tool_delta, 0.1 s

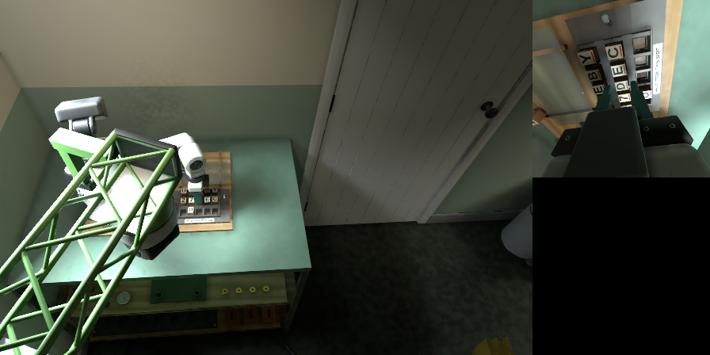R -191 1194 817, 0 100 0, 8 0 -100, 33. Base. Camera 1266, 4 79 61, 100 -6 0

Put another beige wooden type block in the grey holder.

R481497469500500494500 B500500500
